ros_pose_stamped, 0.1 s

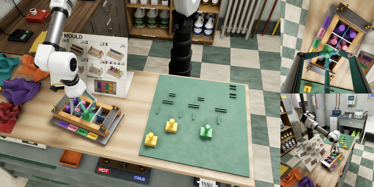R 79 -795 97, 0 2 -100, -33 94 2, 16, tips 0 -15 198, 12 7 198, -12 7 198. Base. Camera 708 -1007 914, -49 42 -76, 70 71 -6
pose: {position: {x: 0.0786, y: -0.7948, z: 0.0968}, orientation: {x: -0.167, y: 0.986, z: 0.010, w: 0.001}}
gripper: {position: 0.0157}
thumb: {thumb_x: 0.0000, thumb_y: -0.0147, thumb_z: 0.1985}
index: {index_x: 0.0124, index_y: 0.0066, index_z: 0.1982}
middle: {middle_x: -0.0123, middle_y: 0.0068, middle_z: 0.1983}
base: {forward: 0.0000, left: 0.0000, turn_left: 0.000}

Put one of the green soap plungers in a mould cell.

pose: {position: {x: 0.0791, y: -0.7944, z: 0.0894}, orientation: {x: -0.167, y: 0.986, z: 0.010, w: 0.001}}
gripper: {position: 0.0121}
thumb: {thumb_x: 0.0000, thumb_y: 0.0037, thumb_z: 0.1922}
index: {index_x: -0.0139, index_y: -0.0081, index_z: 0.1862}
middle: {middle_x: 0.0142, middle_y: -0.0083, middle_z: 0.1859}
base: {forward: 0.0000, left: 0.0001, turn_left: 0.000}
